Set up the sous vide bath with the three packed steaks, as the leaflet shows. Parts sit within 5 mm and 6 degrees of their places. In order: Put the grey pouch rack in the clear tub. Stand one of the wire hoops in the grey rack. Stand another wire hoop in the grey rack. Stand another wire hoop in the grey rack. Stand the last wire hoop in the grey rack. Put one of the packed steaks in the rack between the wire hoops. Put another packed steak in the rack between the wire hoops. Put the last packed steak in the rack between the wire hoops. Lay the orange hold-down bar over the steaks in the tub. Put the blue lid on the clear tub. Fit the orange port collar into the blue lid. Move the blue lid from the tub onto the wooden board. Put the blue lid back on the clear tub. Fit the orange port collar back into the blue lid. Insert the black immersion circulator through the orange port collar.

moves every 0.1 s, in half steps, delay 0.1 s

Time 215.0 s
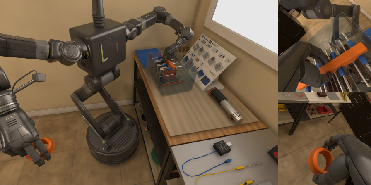C542 R433607305500600500566500425067t516506625i524588625m506588626r490543556l478542551e359558375 L561640501500600500595500531017t515470624i524438626m506438625r490460563l479460557e544578566

Lr500500497l500500498
hold
L502496499i499507498r500499497l500499498
L499496498
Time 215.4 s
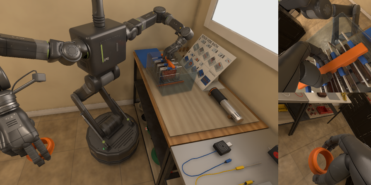C542 R433607305500600500566500425067t516506625i524588625m506588626r490543556l478542551e359558375 L561640501500600500595500531017t515470624i524438625m506438625r490460560l479460554e544578566

L497496497
Rt499516499 L495498498r500499498l500499498
hold
hold
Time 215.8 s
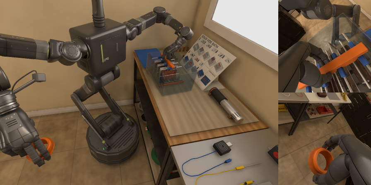C542 R433607305500600500566500425067t516506624i524588625m506588626r490543556l478542551e359558375 L560639501500600500595500531017t515470624i524438625m506438625r490459557l478459552e543578566

Lr500499499
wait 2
L499500498499500498500
L499502498
L498502501497500499500
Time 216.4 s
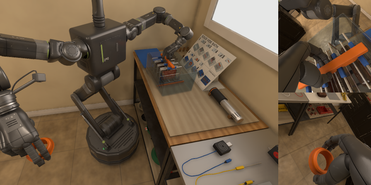C542 R433607305500600500566500425067t515506624i524588625m506588626r490543556l478542551e359558375 L560639501500600500595500531017t515470624i524438625m506438625r490458556l478458551e543579567

L500500504
L500500506
L500500506
L500500504e495496504
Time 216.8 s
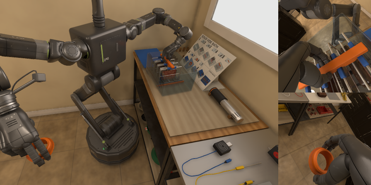C542 R433607305500600500566500425067t515506624i524588625m506588626r490543556l478542551e359558375 L560640502501600499595500531017t515470624i524438625m506438625r490458556l478458551e542580568

hold
hold
hold
Lt501489497i499506499m500505498
